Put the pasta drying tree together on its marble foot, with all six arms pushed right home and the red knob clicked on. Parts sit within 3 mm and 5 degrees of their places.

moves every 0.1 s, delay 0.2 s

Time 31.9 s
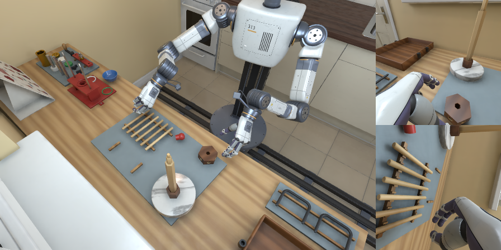C552 R446682419424565505504513401018t515531624i524564626m506563625r490540566l479539559e475673517 L537689373439579497496501600093t515507624i523400625m506400625r490460566l479461560e632695426

R515509492502486487500 L494509498e499499500
R515509491502486486500 L497503500e499500501
R515507490502486486500
R516508490502486486500
R516507489503486486500
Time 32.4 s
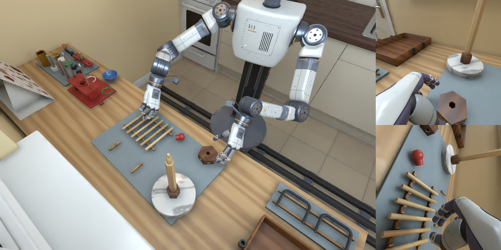C552 R454687414441580491529512405019t515530624i524564625m506563625r490540566l479539560e475672517 L534694372439579497496501600093t515507624i523400625m506400625r490460566l479461560e632694426

R516507488503486486500
R517506487503487486500
R517507487503487486500
R518506486503487485500
R518506486503488485500
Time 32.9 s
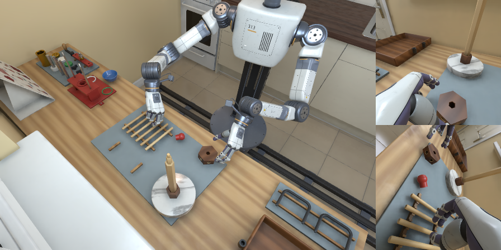C552 R464691408466593484554506416019t515530624i524564625m506563625r490540566l479539560e476671510 L534694372439579497496501600093t515507624i523400625m506400625r490460566l479461560e632694426

R516507486503489486500
R514508487504489487500
R510508490503492490500
R506508493502495493500
R502506497501497496500
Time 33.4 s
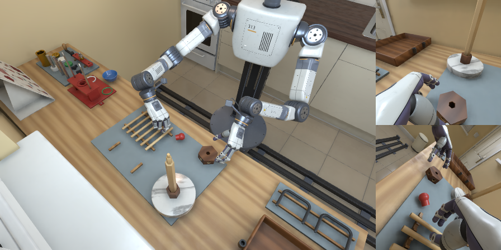C552 R474695400495599486571493430019t515530624i524564625m506563625r490540566l479539560e482668496 L534694372439579497496501600093t515507624i523400625m506400625r490460566l479461560e632694426

hold
hold
hold
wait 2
R500508500 L496507500501499500500
R500516499 L491513500e497498498
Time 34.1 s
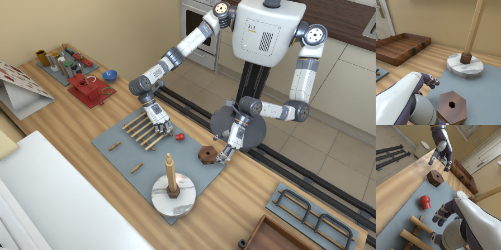C552 R474697400499599486573491432019t515530624i524564625m506563625r490540566l479539560e483668494 L534694372439579497496501600093t515507624i523400625m506400625r490460566l479461560e632694426

R500520499 L488516500e499495494
R500517498 L489514499e498496495
R500510499 L490514500e495500500
L491511500
L495507500
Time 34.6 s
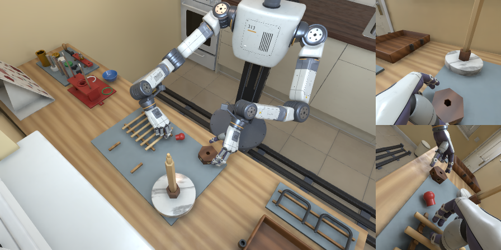C552 R474703399499599486573491432019t515530624i524564625m506563625r490540566l479539560e484670494 L529700372439579497495500600093t515507624i523400625m506400625r490460566l479461560e631693424

hold
L500500500
Rt500505500i500495500m500495500 Lt500495500i501505500m500505500
hold
Rt500505500i500495500m500494500 Lt500495500i500505500m500505500
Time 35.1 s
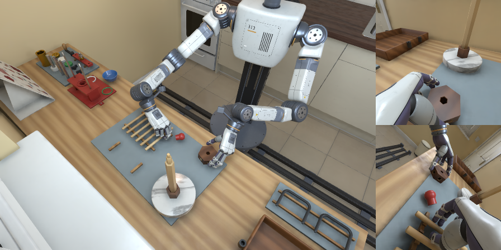C552 R474704399499599486573491432018t515530624i524564625m506563625r490540566l479539560e484670494 L527703372439579497495500600092t515507624i523400625m506400625r490460566l479461560e629693425

Rt500504500i500494500m500499500 Lt500496500i500505500m500505500
Rt500501500i500499500m500498499 Lt500495500i500505500m500505500
Rt500505498i499497499m500497498r500500499l500500499 Li500505500m501505500
R500501500t501508497i499496498m499495498r500500497l500500497 Lt500496500i500505500m501505500
Rl501500497 Lt500496500i500505500m500505500
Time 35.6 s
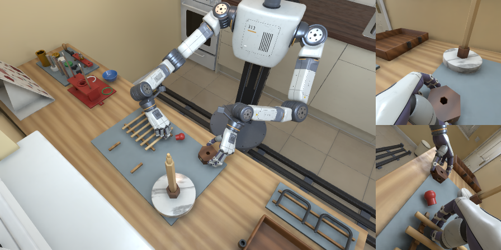C552 R474704399499599486573491432009t515535625i524559626m507559626r490540566l479539560e484670493 L527703372439579497495500600076t515499625i524408625m506408625r490460566l479461560e629693425

R500500500t501508498i499495498m499495498r500500497 Lt500499500i500501500m500501500
Rm500495498r500500497l501501498 Lt500489500i500504500m500504499r500500498l500500498
Rl500500498 Lt501478500i499509500m500508499r500500497l500500497
Rr500500497l500500498 Lt501471498i499513500m500512498r500500497
Rr500500497l500500498 Lr500500497l501500497
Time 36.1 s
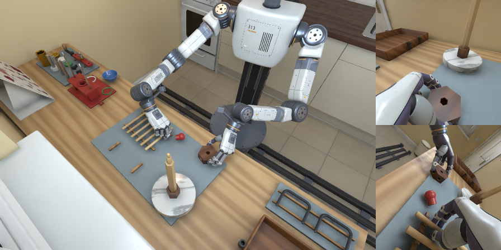C552 R474704399499599486573491432008t515536624i524558625m506559625r490540562l479540556e484670493 L527703372439579497495500600070t515497624i524412625m506411625r490460565l479461559e629693425

Li499515499m500514498r500500497
Rr500501498l500501498 Lt502473497r500500497l501499498
Lr500500497l500499498
hold
R500498500r499501499l500501499 L500498500m499514498r500499497l500500498
R500490500 L500490500e501492492
R500480500499501500500 L500480502i499514500l500499498e503486486
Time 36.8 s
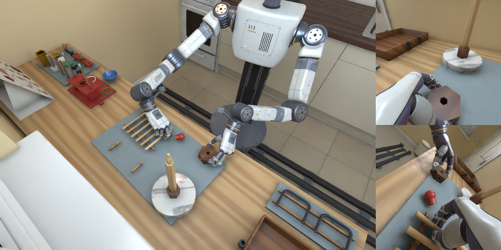C552 R474704399499599486573491432008t515536624i524558625m506558625r490541558l479541552e484670493 L527703372439579497495500600068t515495624i524412625m507412625r490460559l479460554e629693425

R504473501499505500500r500501499 L500472510500499500500e501487488
R509471501498510499500 L500469521r499499499
R513472502497515498500 L499466529500498500500
R517475502496518498500 L499465530500497501500
R518479501496519499500 L499470525500497500500r500499499l500499499e491490493
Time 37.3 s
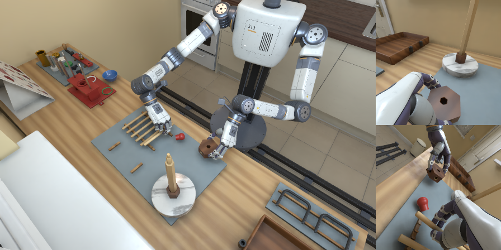C552 R476694399498599485568490427008t515535624i524558625m506558625r490542557l478542552e483669496 L527692376439579496494500600068t515495624i524412625m506412625r490459557l479459552e629689421

R519482500496519499500 L500479517501498500500e496485488
R519485499495519499500 L500489507e499489491
R518488500494518500500 L500497502e500496497
R517490500494518500500
R515491500493518500500 L500500500
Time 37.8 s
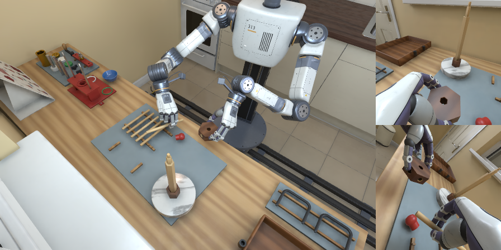C552 R485683399494597479540483410008t515535624i524558625m506558625r490542556l478542551e482675503 L527679387439579494490500599068t515495624i524412625m506412625r490458556l478458551e626684418

R515493500492518501500
R514495500492517501500
R513496500491517502500
R511497501490516502500
R510498501489515502500
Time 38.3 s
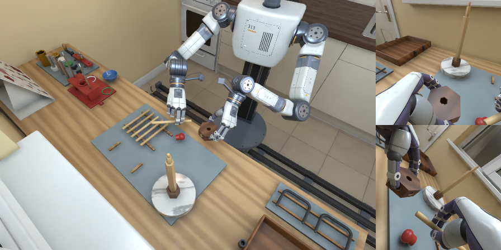C552 R493678399483593468507469405008t515535624i524558625m506558625r490542556l478542551e487683506 L527679387439579494490499599068t515495624i524412625m506412625r490458556l478458551e626684418

R508500501488515503500
R507501502487514503500
R506502503486513502500
R504504503485511502500
R503505502484509502500
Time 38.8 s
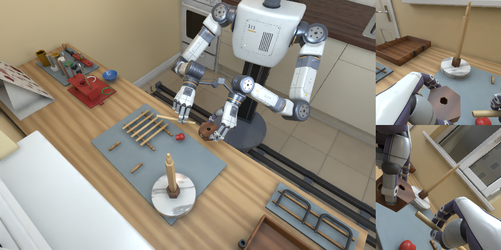C552 R497678399470585457486451414008t515535624i524558625m506558625r490542556l478542551e494692508 L527679387439579494490499599068t515495624i524412625m506412625r490458556l478458551e626684418

R502507502483508502500
R503507502484506501500
R504508501487504500500e520515514
R504506500491502500500t500508497i499496499m500497499e514510509
R503504499
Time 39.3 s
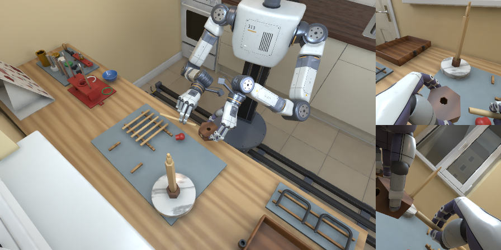C552 R499680399461569440475429434008t515535624i524558625m506558625r490542556l478542551e508704516 L527679387439579494490499599068t515495624i524412625m506412625r490458556l478458551e626684418

R501502500498500500500
hold
hold
R503500498500501501500
R507500496501502501500
